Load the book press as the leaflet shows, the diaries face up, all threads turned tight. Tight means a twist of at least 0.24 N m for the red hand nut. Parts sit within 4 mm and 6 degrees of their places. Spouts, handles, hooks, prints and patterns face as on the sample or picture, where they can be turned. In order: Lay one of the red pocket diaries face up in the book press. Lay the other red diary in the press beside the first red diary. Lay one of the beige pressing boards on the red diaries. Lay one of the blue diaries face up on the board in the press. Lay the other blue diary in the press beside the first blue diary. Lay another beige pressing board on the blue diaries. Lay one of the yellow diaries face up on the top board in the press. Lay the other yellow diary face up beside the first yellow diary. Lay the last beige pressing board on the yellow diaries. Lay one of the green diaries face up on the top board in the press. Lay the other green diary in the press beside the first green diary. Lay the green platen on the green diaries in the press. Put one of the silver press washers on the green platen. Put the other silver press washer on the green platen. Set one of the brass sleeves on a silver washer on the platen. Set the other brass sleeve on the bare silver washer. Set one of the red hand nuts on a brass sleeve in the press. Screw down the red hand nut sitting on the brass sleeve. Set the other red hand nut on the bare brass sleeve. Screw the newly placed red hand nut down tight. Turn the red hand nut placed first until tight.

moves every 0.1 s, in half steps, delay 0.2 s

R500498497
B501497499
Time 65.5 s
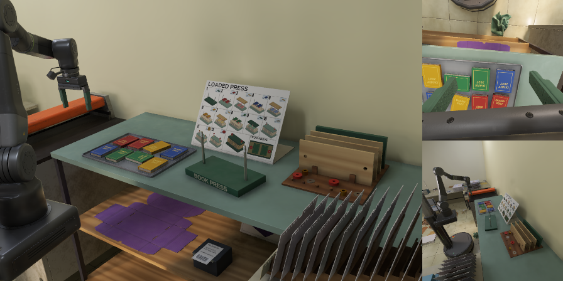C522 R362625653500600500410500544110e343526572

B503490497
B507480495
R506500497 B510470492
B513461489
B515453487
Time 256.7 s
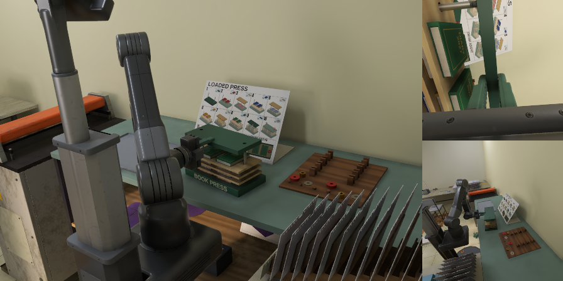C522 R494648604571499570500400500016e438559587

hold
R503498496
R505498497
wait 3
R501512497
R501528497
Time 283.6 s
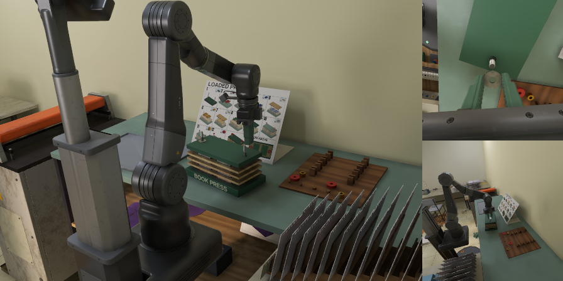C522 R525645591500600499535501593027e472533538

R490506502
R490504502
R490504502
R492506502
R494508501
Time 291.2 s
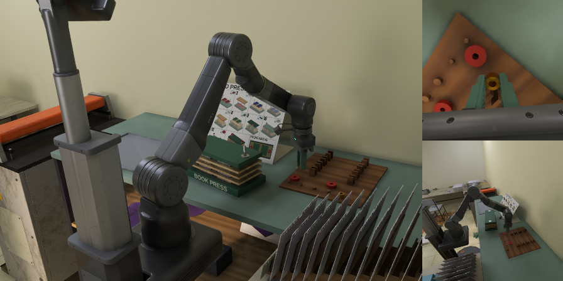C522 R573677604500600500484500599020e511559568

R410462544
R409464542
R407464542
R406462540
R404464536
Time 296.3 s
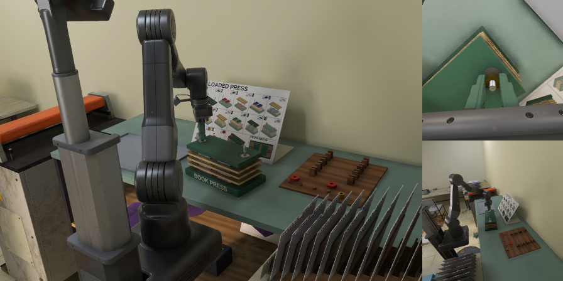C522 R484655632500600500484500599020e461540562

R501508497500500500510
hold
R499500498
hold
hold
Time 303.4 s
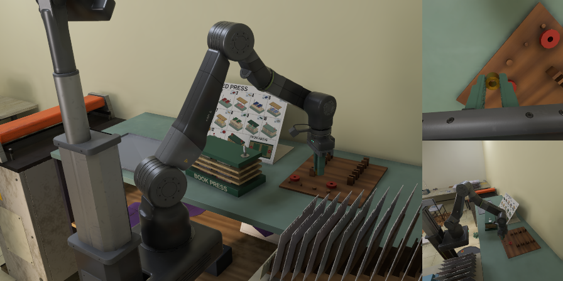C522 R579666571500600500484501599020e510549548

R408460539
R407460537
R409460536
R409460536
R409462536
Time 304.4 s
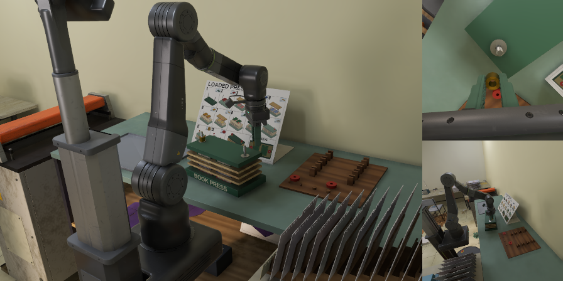C522 R529645592501600500484501599020e473534539

hold
hold
hold
R499500498
hold
R501502497
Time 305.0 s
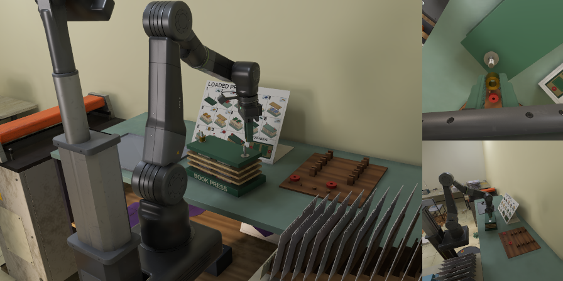C522 R526644593500600500484500599020e472533539

hold
hold
hold
R496500497
R495502498
R492502497
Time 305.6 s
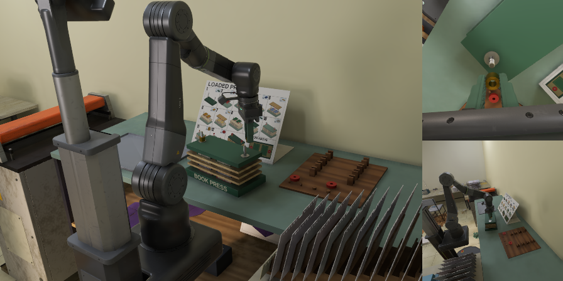C522 R526645593500600500484500599020e472533539

R492504497
R490504498
R490504498
R490504498
R490506498
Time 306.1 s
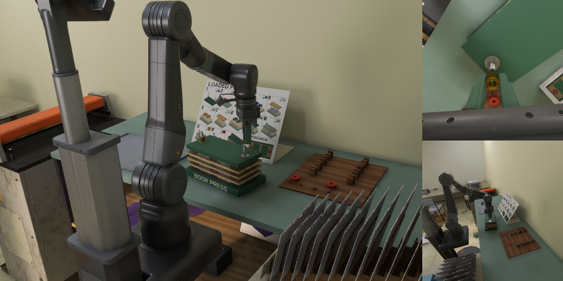C522 R524646592500600500484500599020e471533538

R492506497
R492506497
R495508498
R497510499
R499510498
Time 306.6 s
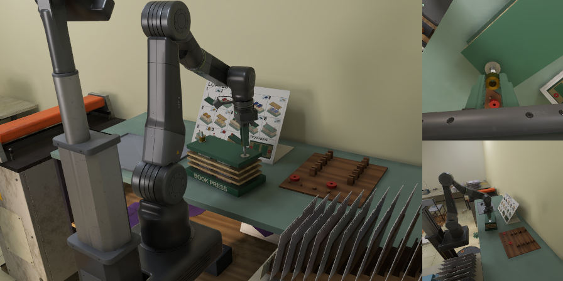C522 R522648592500600500484500599020e471533539

R499510498
R499510498
R500510500
R500508500
R499508498
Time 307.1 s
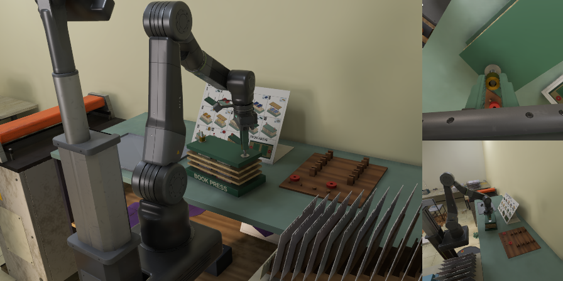C522 R522651592500600500484500599020e472534541

R499510498
R499510498
R499510498
R499510498
R499512498
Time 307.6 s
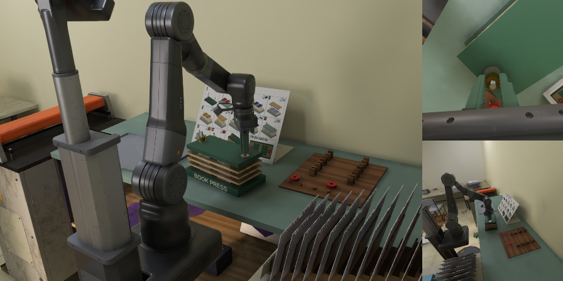C522 R522654592500600500484500599020e473534542

R499518498
R500500500
hold
hold
hold
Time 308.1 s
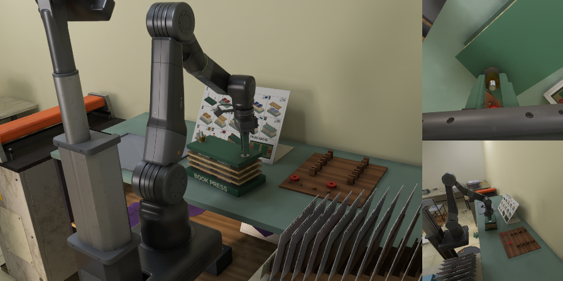C522 R522654592500600499484500599020e473534542

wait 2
R499506498
R499512498
R499514498
R497514499500500500510
R497508499
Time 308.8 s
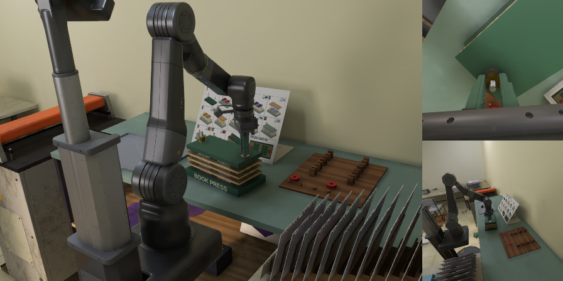C522 R522656592500600500484500599020e474535544

R499502498
hold
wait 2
R500486500
R500470500
R501448497
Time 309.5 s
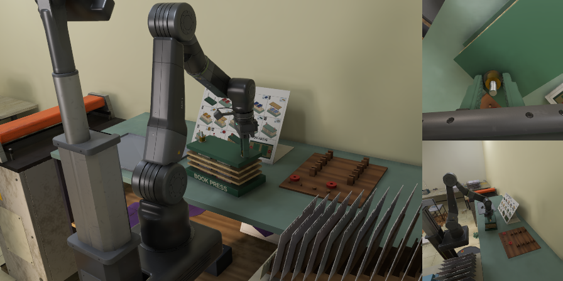C522 R522657592500600499484501599030e474535544

R508438498
R537472503
R566518504500500500516
R583548507
R587558508
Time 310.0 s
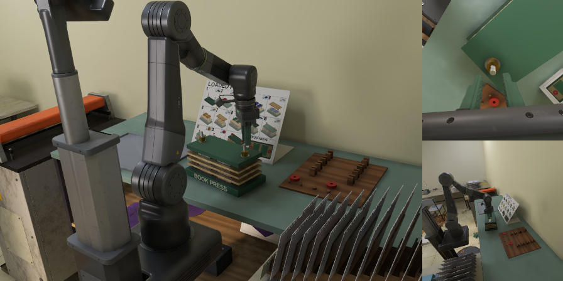C522 R527648592500600500484500599030e475535542

R587560508
R587558506
R587558506
R584560505
R571560506
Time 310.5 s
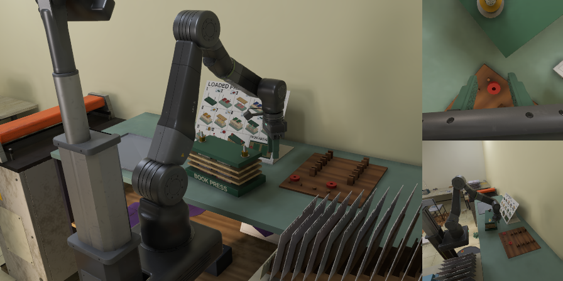C522 R552663595499600500484500599046e496546557

R554556503
R529546502
R511534499
R500516500
hold
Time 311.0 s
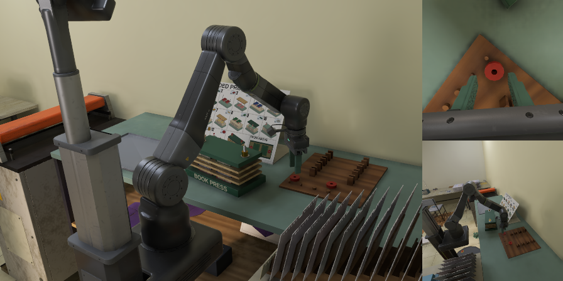C522 R567679596500600500484500599046e509556564

hold
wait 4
R498496501
hold
R497498499
hold
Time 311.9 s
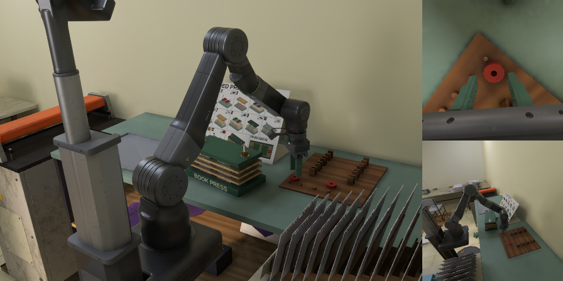C522 R567680596500600500484500599046e509556564

R497500499
R497508499
R496518500
R496524500
R497524499
R498522501
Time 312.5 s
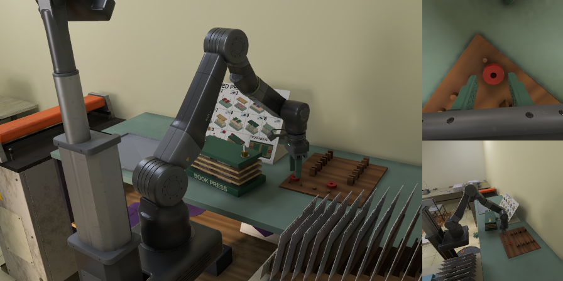C522 R566682596500600500484500599046e510558566

R497520499
R497512499
R499502498
hold
R499498498500500500460
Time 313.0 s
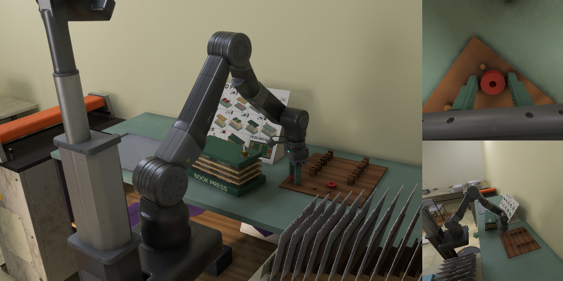C522 R566688596500600500484500599046e512560567

R497498499500500500460
R497498499500500500460
R497498499502500499466
hold
hold
hold
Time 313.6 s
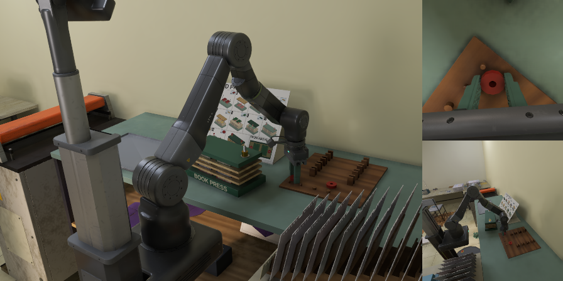C522 R566688596500600500484500599034e511560567

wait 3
R500486500
R498470501
R493446503499496498500
R483430510499492498500
R460428528500486500500
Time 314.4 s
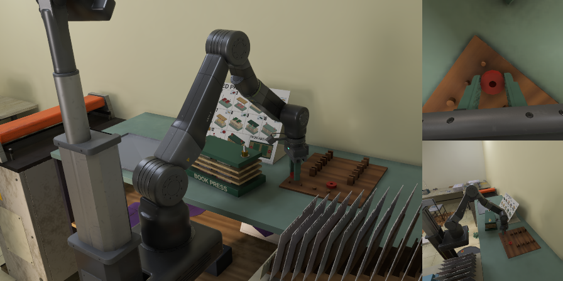C522 R566683597500600500484500599034e510558566

R439434544498478501500
R426440550498474501500
R423446552501472502500
R421450553501470502500
R418452552500470500500
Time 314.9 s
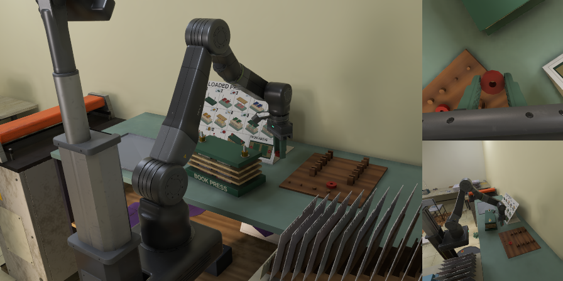C522 R550664608501600500463501593034e493547562

R415454549500470500500
R414456547501470502500
R413460545501470502500
R410462544500470500500
R407466542500468500500
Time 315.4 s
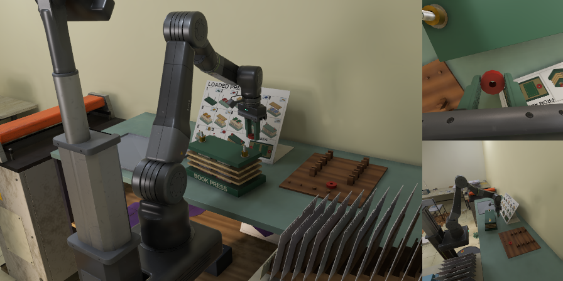C522 R526652622500600500438501578034e479542561

R405472538501468502500
R403476532501470502500
R400480527501470502500
R406490522501472502500
R417496517500476500500
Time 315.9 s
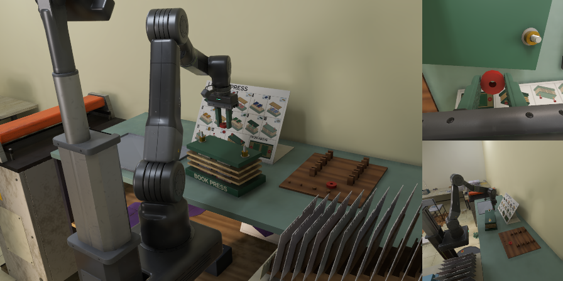C522 R503645632501600500419501559034e469540560

R440498508500482500500
R461498503501490502500
R482500500501496502500
R495500498
hold
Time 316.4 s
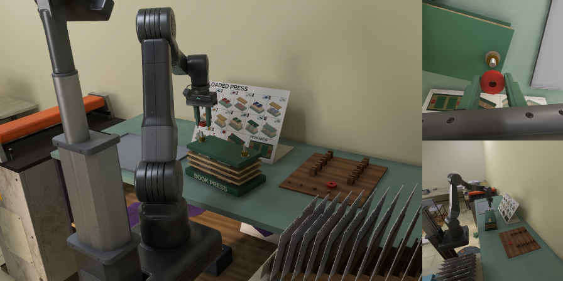C522 R485644635500600500410500544034e462539559

hold
hold
hold
R503498496
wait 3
R500500496
R498502492
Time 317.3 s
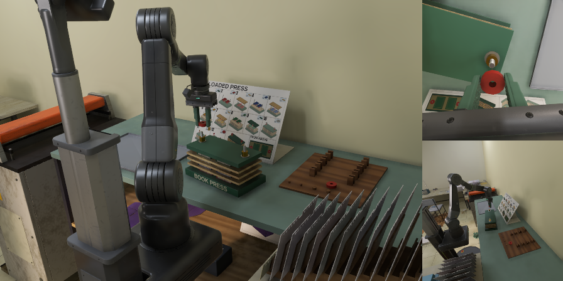C522 R485644635500600500410500544034e462539559

R496504491
R496504491
R496504491
R498504490
R498504490
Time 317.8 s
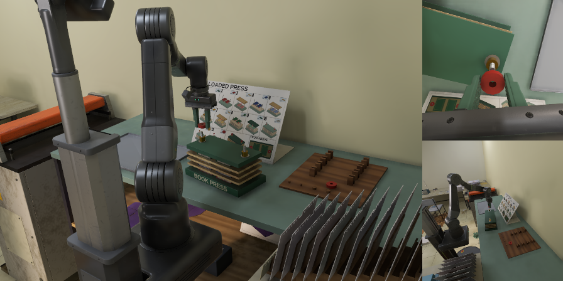C522 R485646634500600500410500544034e461539558

R498506490
R496506491
R497504493502504499500
R498504492500510500500
R499504494500516500500
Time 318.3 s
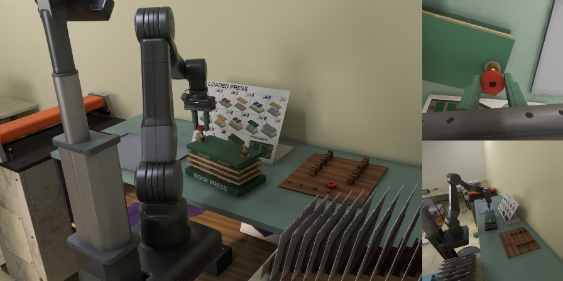C522 R484647632500600500411500545034e461538557

R499506498500520500500
R499506498500524500500
R501506497500524500500
R501504497500518500500
R501502497500510500500
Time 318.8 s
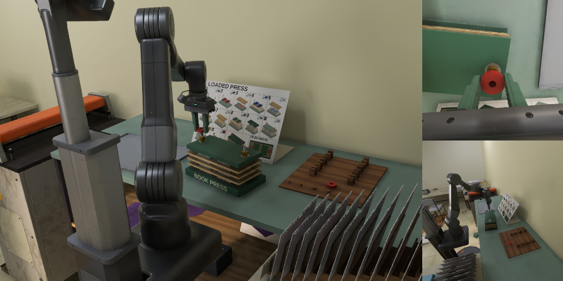C522 R483649631501600500420500560034e461538558

hold
hold
R499502498500516500500
R499506498500532500500
R499508498500538500500
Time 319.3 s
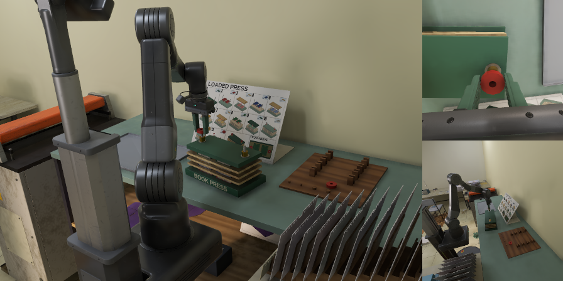C522 R483650632500600500428500569034e461539558

R501508497500538500500
R501508497500538500500
R501506497502542499500
R499502498502564499500
R501502497500588500500
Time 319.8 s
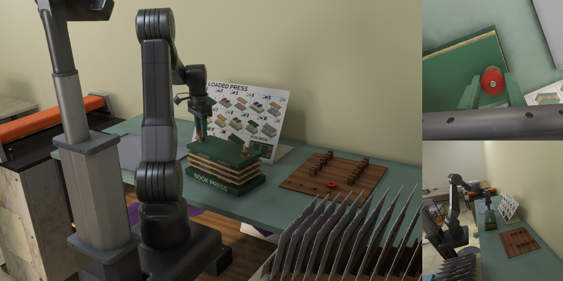C522 R483652632501600500458500591034e461539560

R501502497501598502500
R501502497500600500500
R501502497500600500500
R501502497500600500500
R501502497500600500500
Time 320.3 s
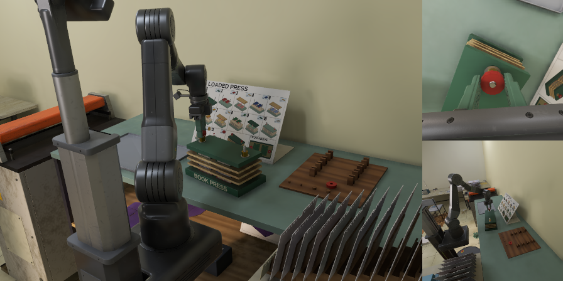C522 R483652632500600499537500593034e461539560

R501502497500598500500
R501502497500586500500
R501502497500568500500
R501502497500538500500
hold
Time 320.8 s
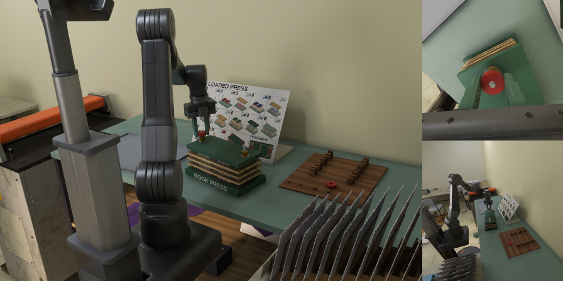C522 R483652632500600500596500526034e461540560

hold
R501498497
hold
hold
hold
R501498497500500500511
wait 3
R499500498500498500500
